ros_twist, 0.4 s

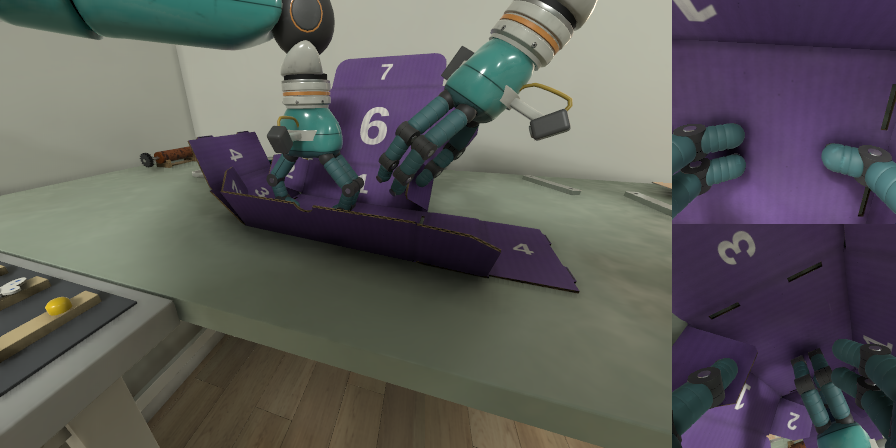R 513 0 873, 10 52 -85, -86 48 19, 68, tips 0 -43 146, 12 43 147, -12 43 147. L 526 135 804, 1 -1 -100, 18 98 -1, 49, tips 0 33 131, 12 -33 132, -12 -33 132. Base. Head 13 25. Camera 186 21 954, 88 20 -42, 23 -97 0

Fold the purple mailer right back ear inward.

right_twist: {linear: {x: -0.027, y: -0.149, z: -0.022}, angular: {x: -0.01, y: -0.05, z: 0.06}}
right_gripper: {position: 0.069}
right_thumb: {thumb_x: 0.000, thumb_y: -0.003, thumb_z: 0.000}
right_index: {index_x: 0.000, index_y: 0.000, index_z: 0.000}
right_middle: {middle_x: 0.000, middle_y: 0.000, middle_z: 0.000}
left_twist: {linear: {x: 0.000, y: 0.000, z: 0.000}, angular: {x: 0.00, y: 0.00, z: 0.00}}
left_gripper: {position: 0.050}
left_thumb: {thumb_x: 0.000, thumb_y: 0.000, thumb_z: 0.000}
left_index: {index_x: 0.000, index_y: 0.000, index_z: 0.000}
left_middle: {middle_x: 0.000, middle_y: -0.001, middle_z: -0.003}
cmd_vel: {linear: {x: 0.000, y: 0.000}, angular: {z: 0.000}}
head: {pan: 0.00, tilt: 0.00}
